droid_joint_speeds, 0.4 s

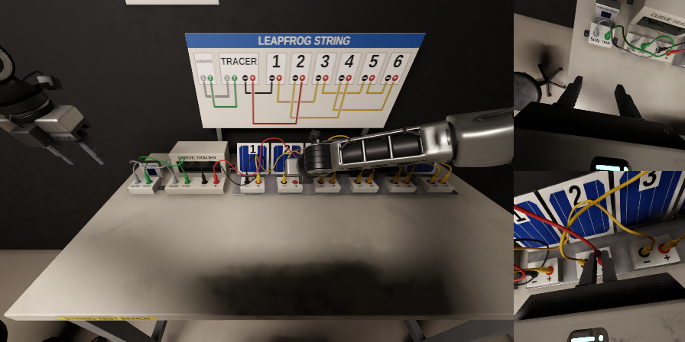R joints 102 30 -122 97 47 -52 90, 598 -135 79, 70 0 -71, 1 -100 0, 11. L joints 122 70 -109 97 95 -87 25, 470 390 219, 26 0 -96, 0 -100 0, 59. Torso joints 432. Base. Head 0 37. Camera 127 0 440, 80 0 -60, 0 -100 0

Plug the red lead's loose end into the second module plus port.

[-0.02, 0.00, 0.00, 0.00, -0.03, 0.00, 0.02, 1.00, 0.00, 0.00, 0.00, 0.00, 0.00, 0.00, 0.00, 0.46, 0.000, 0.000, 0.000, 0.000, 0.00, 0.00]
